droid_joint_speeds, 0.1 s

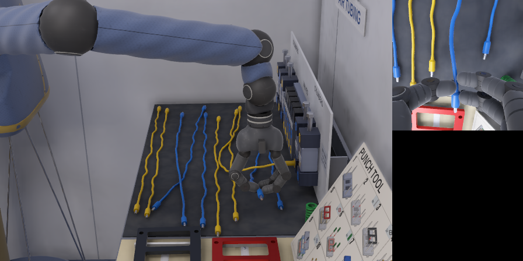R joints 109 47 -122 83 -75 12 121, 857 -485 83, 1 -4 -100, 100 6 1, 1, tips 0 -14 159, 15 8 160, -15 13 159. Torso joints 647. Base. Camera 774 -1792 821, -5 91 -40, 100 4 -3

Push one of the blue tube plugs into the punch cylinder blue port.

[0.20, -0.05, -0.05, 0.05, -0.07, 0.20, -0.60, 1.00, 0.000, 0.000, 0.000, 0.000, 0.000, 0.000, 0.000, 0.000, 0.000, -0.021, 0.000, 0.000, 0.00]
